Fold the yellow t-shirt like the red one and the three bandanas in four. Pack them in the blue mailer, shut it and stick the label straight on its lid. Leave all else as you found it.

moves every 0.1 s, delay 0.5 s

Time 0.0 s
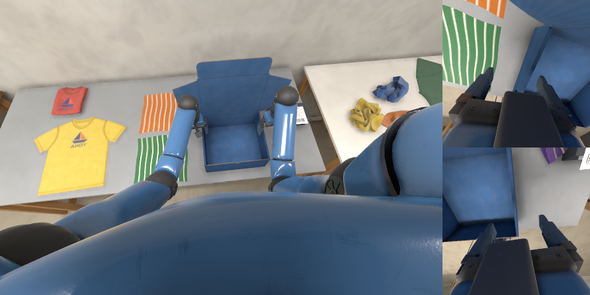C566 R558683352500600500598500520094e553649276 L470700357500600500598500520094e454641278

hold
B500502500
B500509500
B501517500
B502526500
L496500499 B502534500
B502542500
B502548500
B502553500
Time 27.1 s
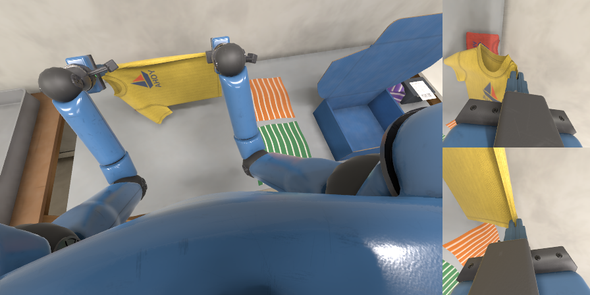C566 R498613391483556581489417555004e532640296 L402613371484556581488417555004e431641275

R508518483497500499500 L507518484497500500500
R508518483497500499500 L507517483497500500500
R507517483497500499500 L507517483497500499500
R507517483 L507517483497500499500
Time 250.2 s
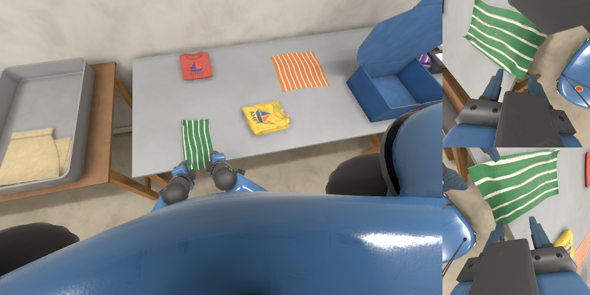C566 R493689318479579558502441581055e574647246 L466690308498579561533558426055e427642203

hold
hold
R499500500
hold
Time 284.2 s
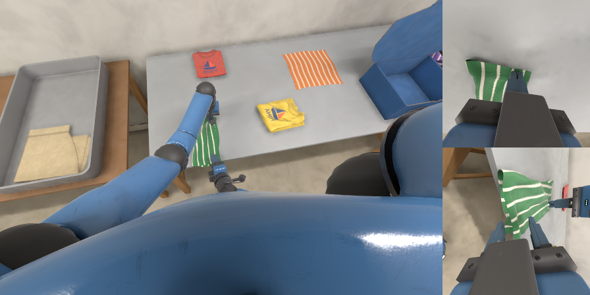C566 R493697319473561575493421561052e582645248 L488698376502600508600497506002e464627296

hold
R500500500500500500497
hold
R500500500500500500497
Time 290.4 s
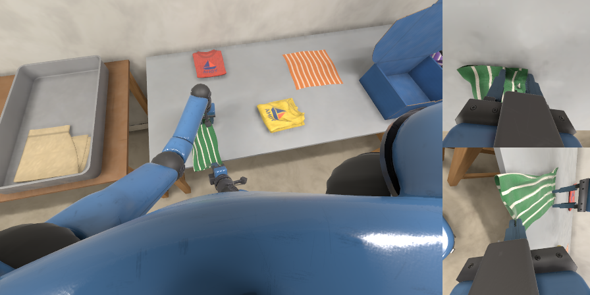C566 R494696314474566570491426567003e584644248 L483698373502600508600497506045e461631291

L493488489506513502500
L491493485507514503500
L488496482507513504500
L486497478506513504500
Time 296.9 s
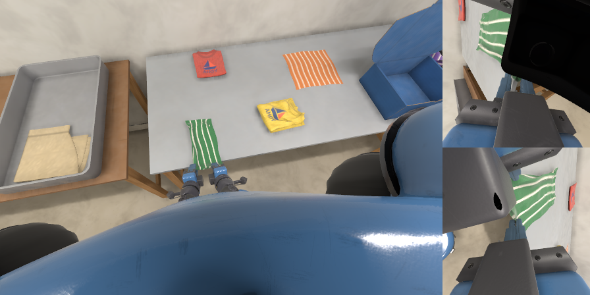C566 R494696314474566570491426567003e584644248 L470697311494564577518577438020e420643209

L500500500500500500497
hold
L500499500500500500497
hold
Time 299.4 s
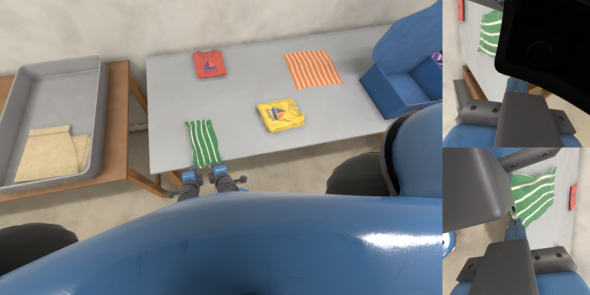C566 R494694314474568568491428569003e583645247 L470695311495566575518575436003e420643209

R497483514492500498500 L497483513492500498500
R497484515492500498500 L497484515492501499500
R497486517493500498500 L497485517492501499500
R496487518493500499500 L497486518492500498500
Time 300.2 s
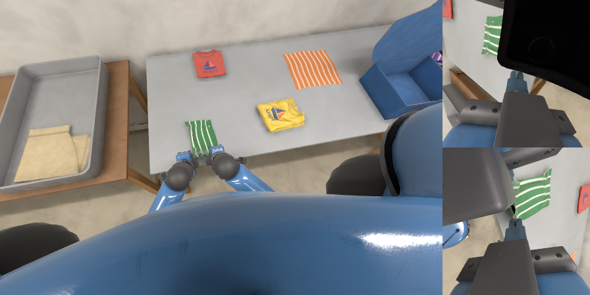C566 R492679323477583551486445583003e569648246 L468681320499581559520558421003e434647213

R496494521493500498500 L495494521493501499500
R495496521493500498500 L495495521493501498500
R495497521493500499500 L496496521493500498500
R496499522493500499500 L496498521493500499500
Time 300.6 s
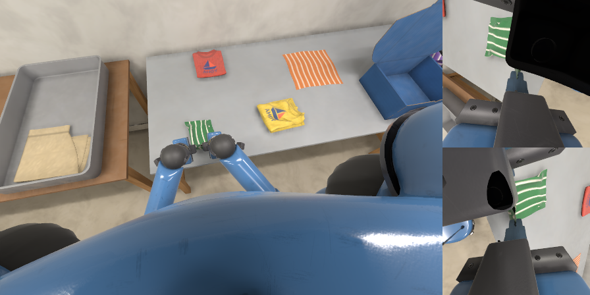C566 R490674332479588542485455588003e557651253 L467676328501587549521547414003e442650225

R496500522494500498500 L495500521493500499500
R495501522494499498500 L495501522493500498500
R495503521493499499500 L496502522493501498500
R495505521493500499500 L496504520493501499500
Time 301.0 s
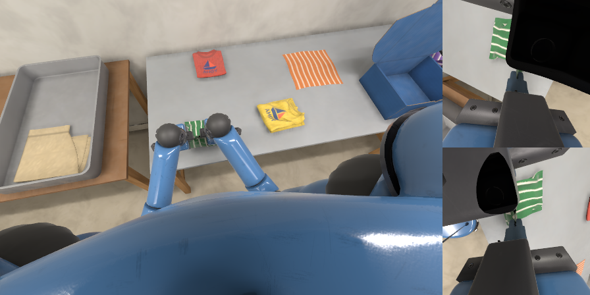C566 R488672341481593532483465592003e547651265 L465673337504592539521537410003e447651240

R496506521493500498500 L496505520493500499500
R496507520493500498500 L495507520493500499500
R496509519493500499500 L495509519493500498500
R496511518493499499500 L496511518492501498500
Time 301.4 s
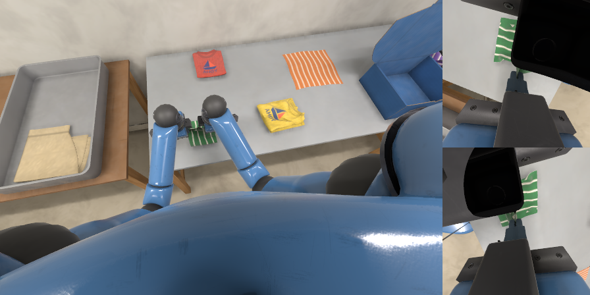C566 R486673351483596522482475595003e539648276 L463674347506596529521527406003e449649255

R496512518493499498500 L497512517492501498500
R496514517493500498500 L497513516492500499500
R497516515492500499500 L497515515492500499500
R498517513492499499500 L497517514492501498500
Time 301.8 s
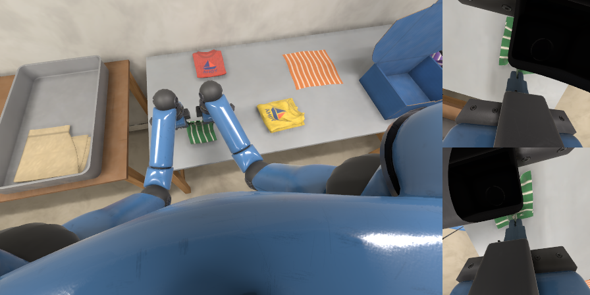C566 R484676360485598511481486597003e533644288 L461677356508598518521516404003e449645268

R498518511492499498500 L497518511492501498500
R498518508493500498500 L498518508493500498500
R499517506493500499500 L499517506493500498500
R499515504494500499500 L499515503494500499500
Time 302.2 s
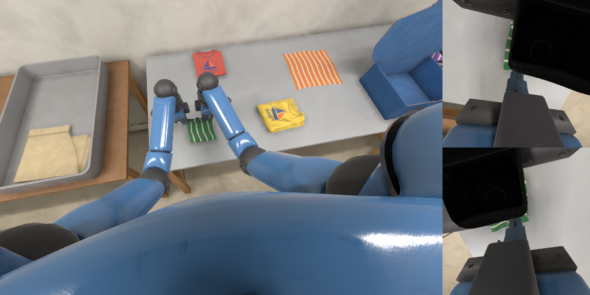C566 R482681367488599501480496598003e529639298 L459682362511599507521504402003e449640280

R499511502496500499500 L499511501495500499500
R500507500497499499500 L500507500
R500504499 L500504500498500500500
hold
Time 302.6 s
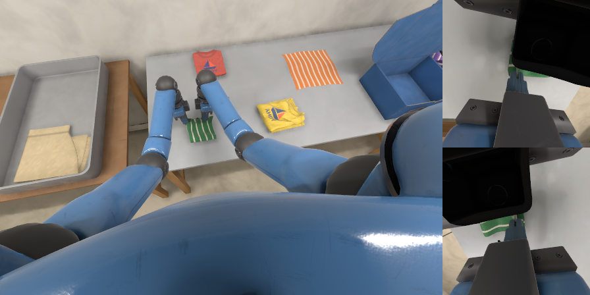C566 R481690372490599487479511597003e525632308 L458691368514599493520490402003e448633291

R500501499
hold
hold
hold
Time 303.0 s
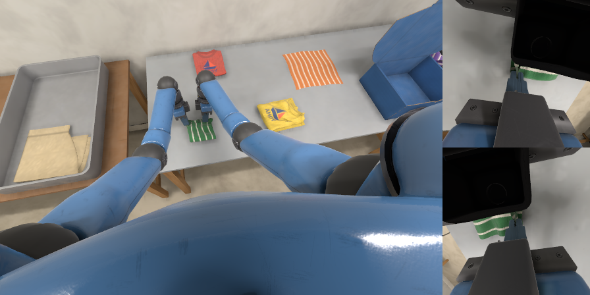C566 R481695373492598481479517596003e523626314 L458695368515598486519483403003e447628297

R500500500500500500537 L500500500500500500537
hold
hold
hold
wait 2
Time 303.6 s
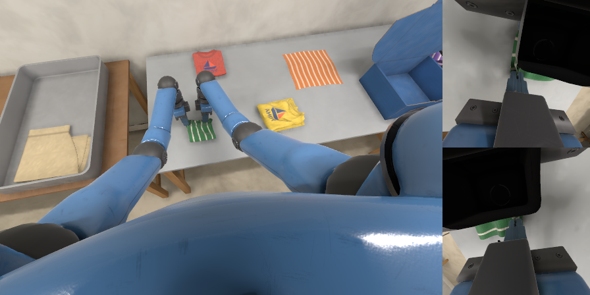C566 R481695373492598481479517596003e523626314 L458696369515598485519483403003e447628298

hold
hold
hold
R499497504 L499498504501500500500
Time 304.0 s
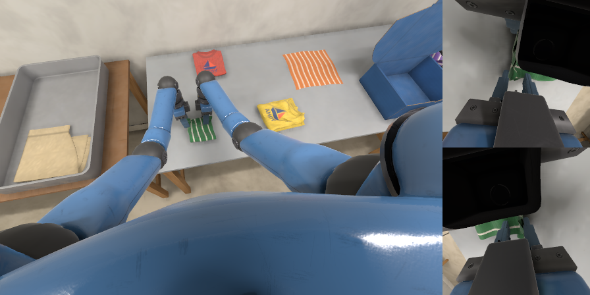C566 R481695373492598481479517596038e523626314 L458696368515598485519483403039e447627298

R498495508501501500500 L497496508
R499493511503501501500 L495494511503500501500
R500492512505500501500 L495492511505500501500
R503488509508500501500 L495488507508500501500
R508483505509501502500 L493483501510500502500
R512479501510501502500 L490478495510499503500
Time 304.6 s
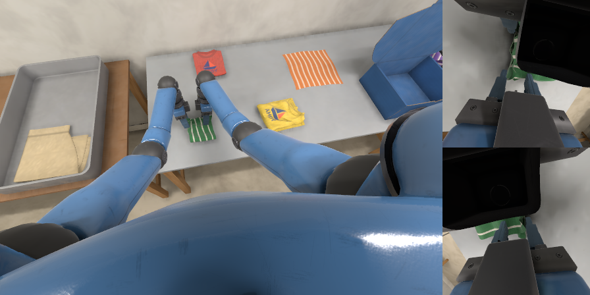C566 R481695373492598481479517596040e522625315 L458695369515598486519483403040e447627298

R514477500509501502500 L488476493509499502500
R513482500507504502500 L488481491507496501500
R511489502505508501500 L488489491505492501500
R508494502502511500500 L489495489502488501500
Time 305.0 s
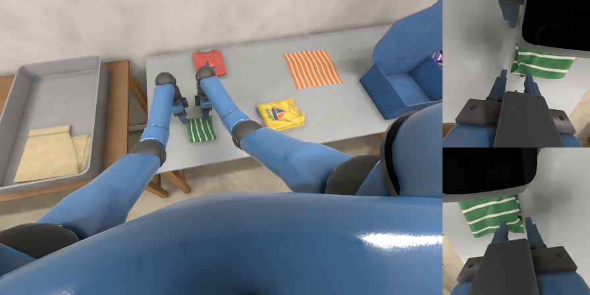C566 R481691378490599488479509597040e523626313 L456692373514599493520491402040e447628297

R506496502500514500500 L491497486500486500500
R505498501499516500500 L492497482500485500500
R505497500499516500500 L492497479500484500500
R506497500499515499500 L492498477500484500500
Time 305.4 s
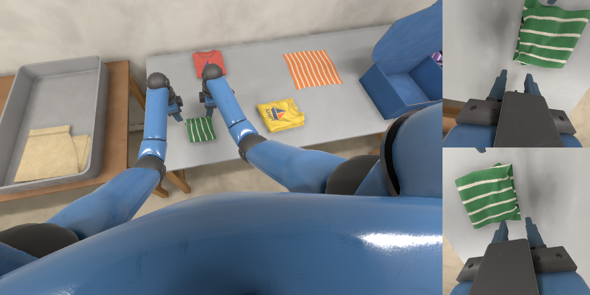C566 R486683379487599501481497598040e529634307 L451683372511599506521504402040e445635288

R506498501499515499500 L492498476500485499500
R505498501500516500500 L493498476500485499500
R505498501500516500500 L494499476500484500500
R505498501499515500500 L495499478499484500500
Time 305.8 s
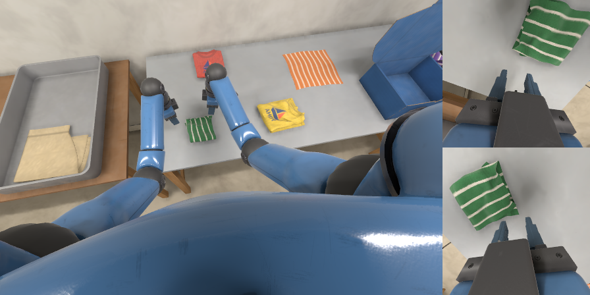C566 R490680379488599506503494600040e530636304 L447680365508599512542507409040e445640280

R505499501499515500500 L496499480499485500500
R504499501499516500500 L498499483500485500500
R503499500499516500500 L499499487500485499500
R503499500500515500500 L501500490500485499500
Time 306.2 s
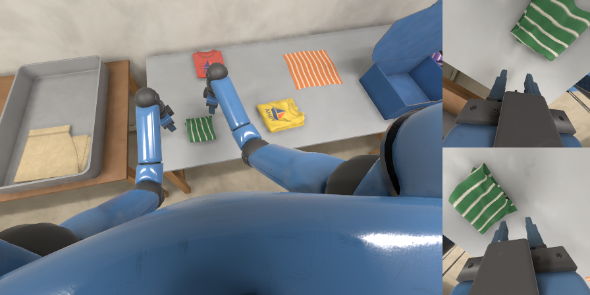C566 R492679380490599508527495596040e531636304 L443679355506599514562507422040e444645270

R503500500500515500500 L502500492500484499500
R502500500499516501500 L502500492499485499500
R502500500499516501500 L502500493499485499500
R503500501499515500500 L503500493500485499500
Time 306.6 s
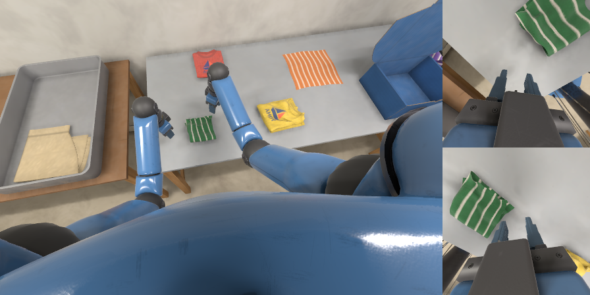C566 R494679380492599509549496587040e531636304 L441679346503599515579507439040e445647262

R503500501500515500500 L504500493500485499500
R502499500500516501500 L504500494500485498500
R502500499499516501500 L503500495500485498500
R502500500499515500500 L504500496500485499500
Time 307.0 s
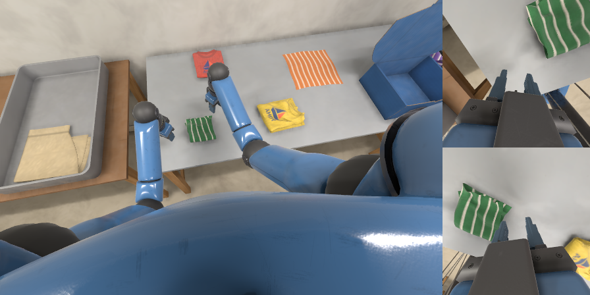C566 R495679380493599510566497575040e531636303 L442679342501599515590506457040e445648258

R502500501500515500500 L505500497500485499500
R501500500500515501500 L505499498500486499500
R501500500499514501500 L505499498500487499500
R501499500499511500500 L505500499500489499500
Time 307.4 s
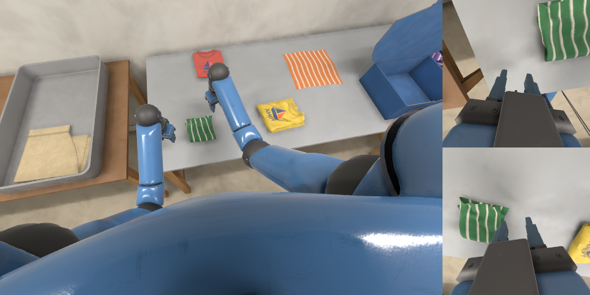C566 R496679381495599510582498557040e532637303 L443679339499599515598504479040e446649255

R501499500500508500500 L505500500499491499500
R500500500500506500500 L503500501500494499500
R500500500500504500500 L502500501500497500500
L501500500500498500500
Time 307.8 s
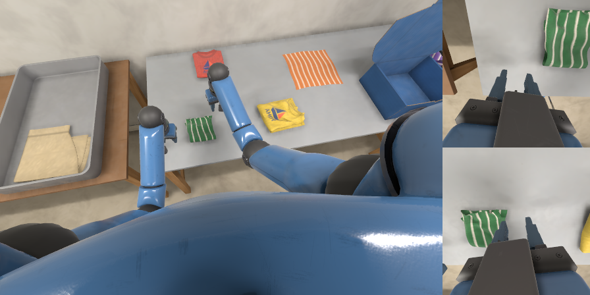C566 R497679381497599511594500533040e531637303 L445679338498599515600502505040e446649254

L500499500
hold
hold
hold
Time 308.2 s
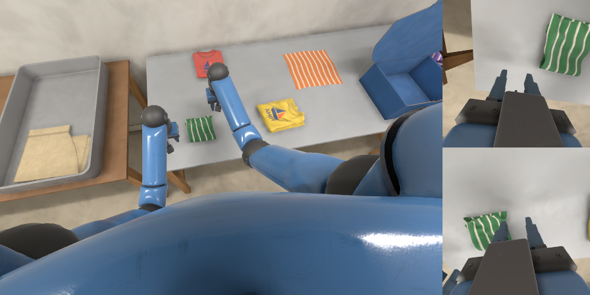C566 R497679381498599510598500520040e531636304 L447679338497599514598500519040e447649255

B500497500
B501492500
B503484500
B504477500
B505470500
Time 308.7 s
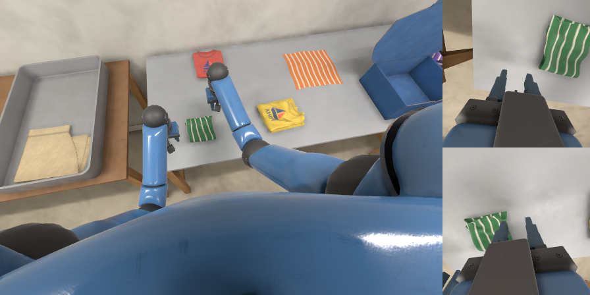C566 R497679381498599510598500518040e531636304 L447679338497599514598500520040e447649255

B506464500
B507458500
B508453500
B508448500
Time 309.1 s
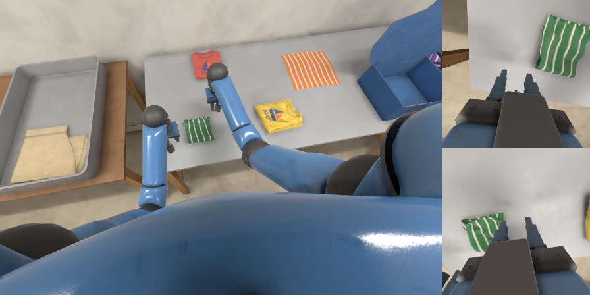C566 R498679381498599510598500518040e532636304 L448679338497599514598500520040e448649255

B509444500
B510440500
B511436500
B511434500
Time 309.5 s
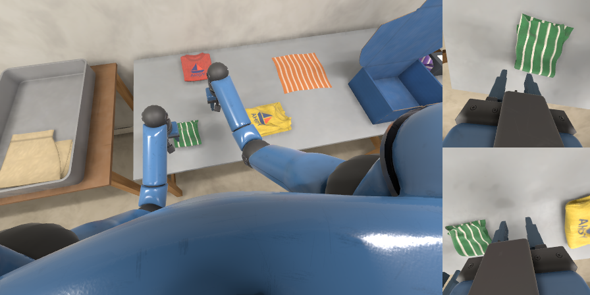C566 R497679381498599510598500518040e529636303 L447679338497599514598500520040e445649254

B511432500
B511431500
B511430500
B511430500
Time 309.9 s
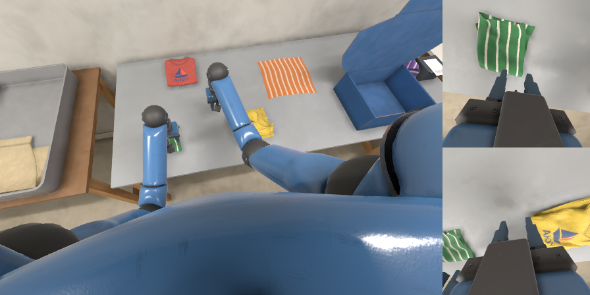C566 R497679381498599510598500518040e528636303 L447679338497599514598500520040e444649254

B511431500
B511432500
B511435500
B510438500
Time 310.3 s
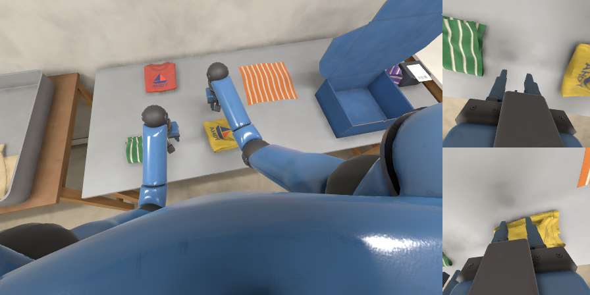C566 R497679381498599510598500518040e531636304 L447679338497599514598500520040e447649255

B510442500
B509445500
B508450500
B507456500
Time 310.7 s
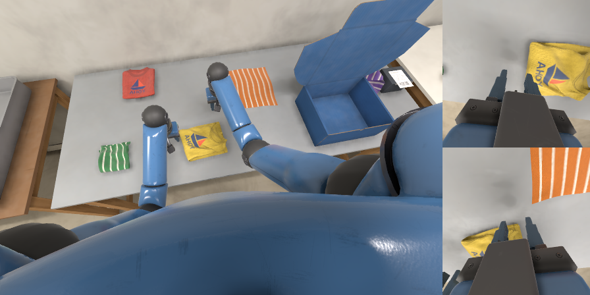C566 R497679381498599510598500519040e527636302 L447679338497599514598500520040e443649253

B506461500
B505467500
B504474500
B504481500
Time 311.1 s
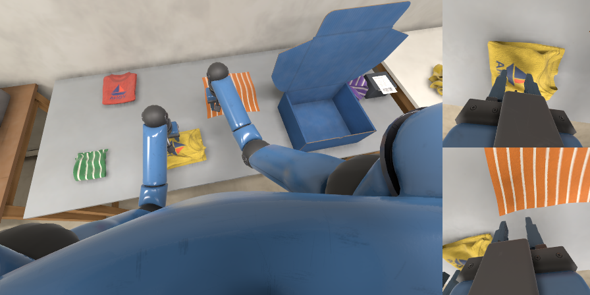C566 R497679381498599510598500519040e531636304 L447679338497599514598500520040e447649255

B502488500
B501495500
hold
hold
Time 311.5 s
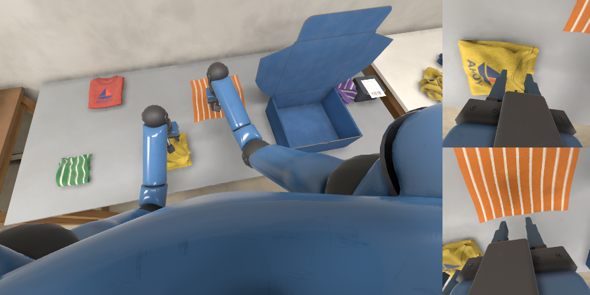C566 R497679381498599510598500519040e529636303 L447679337497599514598501520040e445649254

hold
hold
hold
R501503500
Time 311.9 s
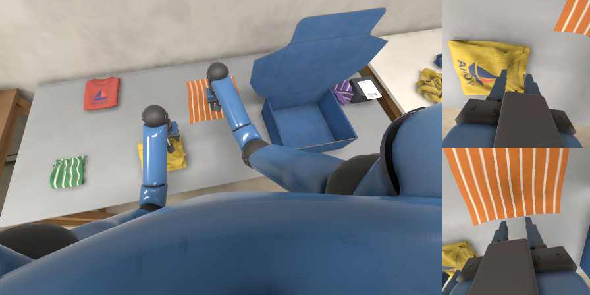C566 R497679381498599510598500519040e531636303 L447679337497599514598501520040e446649254

R500506501
R499512501499500500500
R499518502498501500500
R499523503498501500500
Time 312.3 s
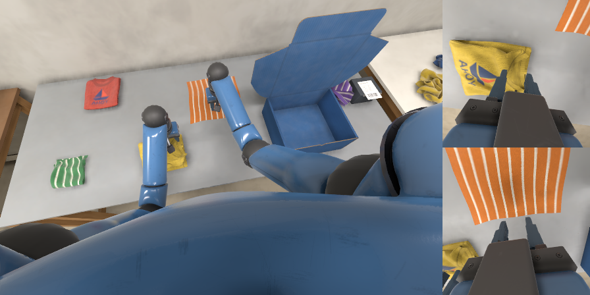C566 R497679381498599510598500519040e531636304 L447679338497599514598500520040e447649255

R499525504498501500500
R500523503
R500520502499500500500
R499514501499500500500
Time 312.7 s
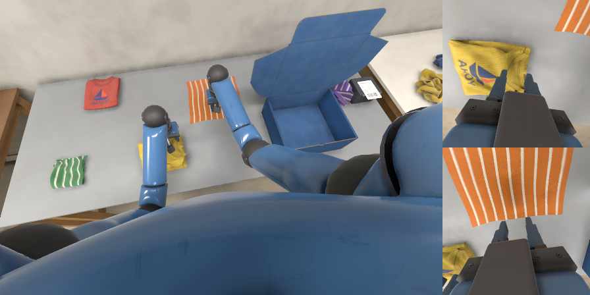C566 R497683381498600509598500518040e531636304 L447679338497599514598500520040e447649255

R499508501
hold
hold
hold
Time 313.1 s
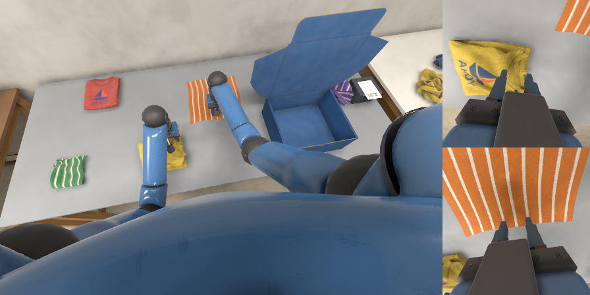C566 R497692383498600506599501517040e531635306 L447679338497599514598500520040e447649255

hold
R500500500
hold
R499499500
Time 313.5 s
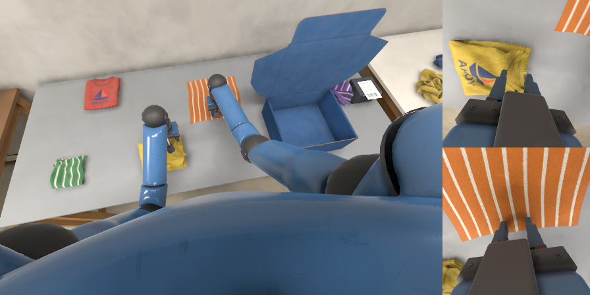C566 R497697383498600505599501517040e530634307 L447679338497599514598500520040e447649255

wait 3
R500501500
R500502500
R500503500
R500503500
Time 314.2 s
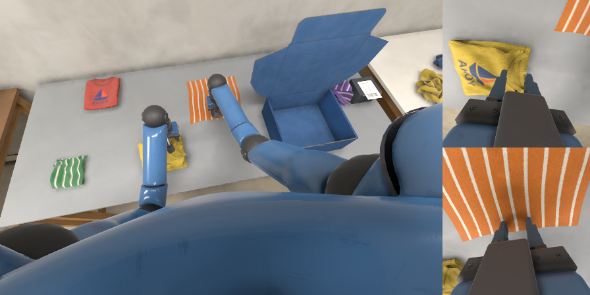C566 R496697383498600506599501517040e530634307 L447679338497599514598500520040e447649255

R500503500
R500503500
R501503499
hold
hold
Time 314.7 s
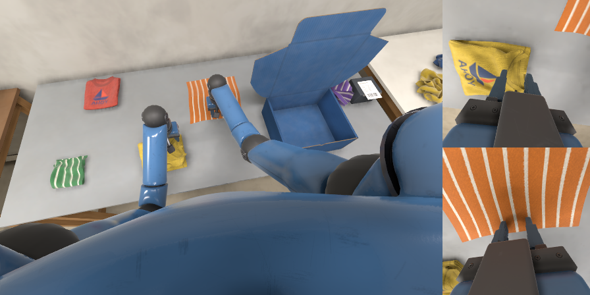C566 R496697383498600506599501517040e530634307 L447679338497599514598500520040e447649255

hold
R500503499499500500497
hold
hold
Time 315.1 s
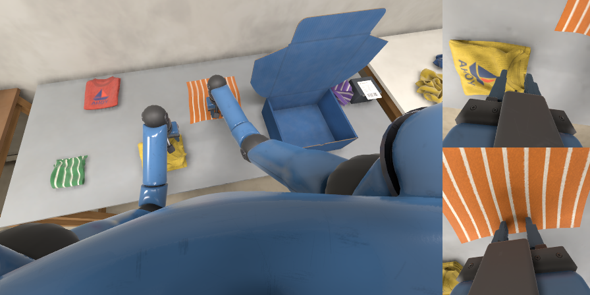C566 R496698384498600506599501517040e530634308 L447679338497599514598500520040e447649255

R501503499500500500497
hold
R500503499500500500497
hold
R500503499500500500497
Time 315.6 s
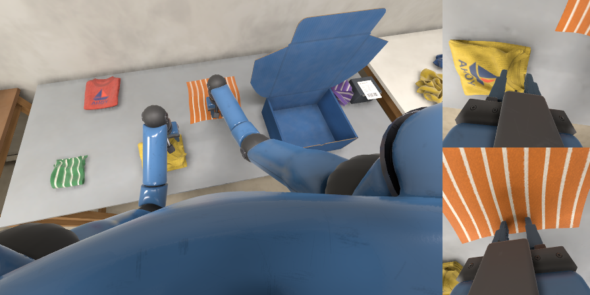C566 R496698384499600505599500517037e530633308 L447679338497599514598500520040e447649255

hold
R501503499500500500497
hold
R501503500500500500497
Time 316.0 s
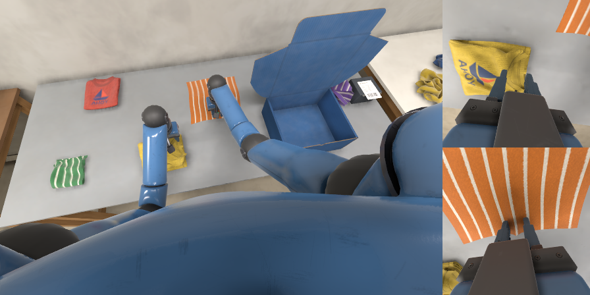C566 R496698384499600505599500517031e530633308 L447679338497599514598500520040e447649255

hold
R500503499500500500497
hold
R500503499500500500497
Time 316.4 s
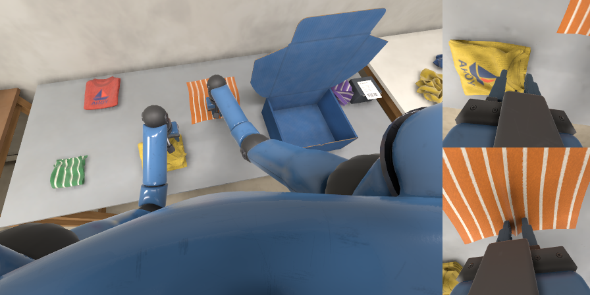C566 R496698384499600506599500517025e530633308 L447679338497599514598500520040e447649255

hold
R501503499499500500497
hold
R501503499500500500497
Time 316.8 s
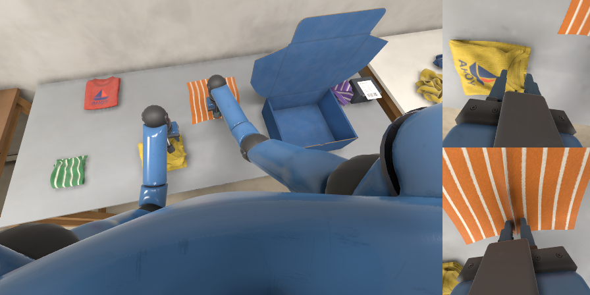C566 R496698384499600506599500517019e530633308 L447679338497599514598500520040e447649255

hold
R500503499500500500497
hold
R501504499500500500497
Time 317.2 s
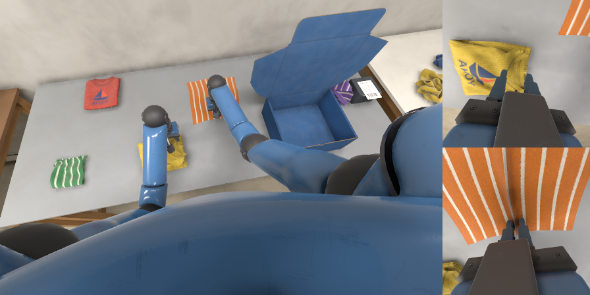C566 R496698384499600505599500517014e530633308 L447679338497599514598500520040e447649255

hold
R501503499
hold
hold
